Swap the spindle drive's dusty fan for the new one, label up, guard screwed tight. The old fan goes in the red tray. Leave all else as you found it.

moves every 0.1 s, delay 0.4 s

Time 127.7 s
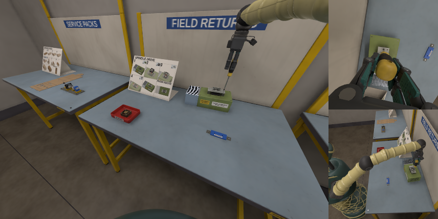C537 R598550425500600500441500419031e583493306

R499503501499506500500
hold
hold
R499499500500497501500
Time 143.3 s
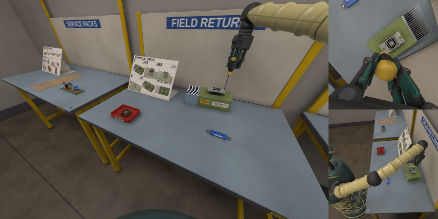C537 R602548425500600500472500596031e613510306

R501505498500531500500
R500504497500547500500
R499504497499553499500e496490494
R499503497499554499500e495490495
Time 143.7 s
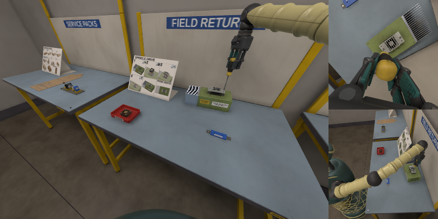C537 R602550425500600500472500596031e613510307

R498503497499554499500
R498503497500554499500
R497503497500554499500e491487495
R497503498499554499500
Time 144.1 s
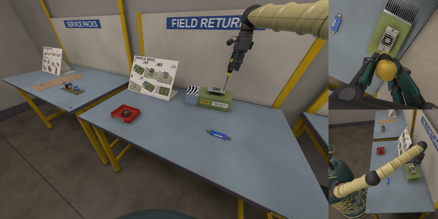C537 R602550424499600500532500595031e612507305

R496503499499554499500
R495503500499554499500
R495503500499554499500e484490500
R495503501499555500500e483492502
